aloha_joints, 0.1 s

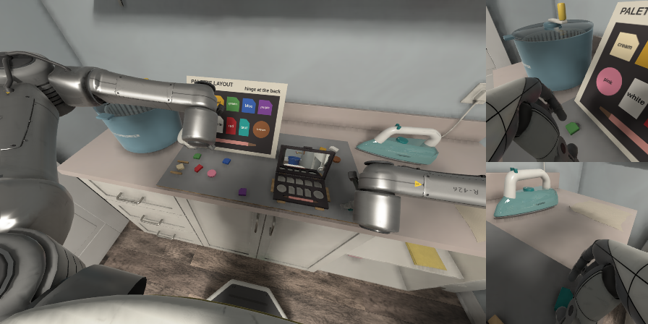R joints 61 70 -73 139 -139 108 -16, 467 -303 28, 42 12 -90, 25 -97 -1, 26, tips 15 21 122, 17 81 124, 7 47 80, -11 43 71. L joints 85 65 -79 126 -124 105 -19, 555 250 129, 45 -12 -88, -26 -97 0, 23, tips 15 -23 122, 17 -78 124, 7 -47 80, -11 -43 71. Torso joints 726. Base. Head 11 47. Camera 134 15 525, 67 13 -73, 19 -98 0
[1.480, 1.137, -1.380, 2.207, -2.164, 1.826, -0.335, 0.22, 0.015, -0.023, 0.122, 0.017, -0.078, 0.124, 0.007, -0.047, 0.080, -0.011, -0.043, 0.071, 1.072, 1.229, -1.279, 2.431, -2.428, 1.879, -0.284, 0.25, 0.015, 0.021, 0.122, 0.017, 0.081, 0.124, 0.007, 0.047, 0.080, -0.011, 0.043, 0.071, 0.726, 0.000, 0.000, 0.000, 0.195, 0.817]

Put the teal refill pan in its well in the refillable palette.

[1.480, 1.137, -1.380, 2.207, -2.164, 1.826, -0.335, 0.23, 0.015, -0.022, 0.122, 0.017, -0.078, 0.124, 0.006, -0.047, 0.080, -0.011, -0.043, 0.071, 1.063, 1.216, -1.289, 2.412, -2.447, 1.870, -0.285, 0.27, 0.015, 0.020, 0.122, 0.017, 0.081, 0.124, 0.007, 0.048, 0.080, -0.011, 0.043, 0.072, 0.726, 0.000, 0.000, 0.000, 0.194, 0.816]
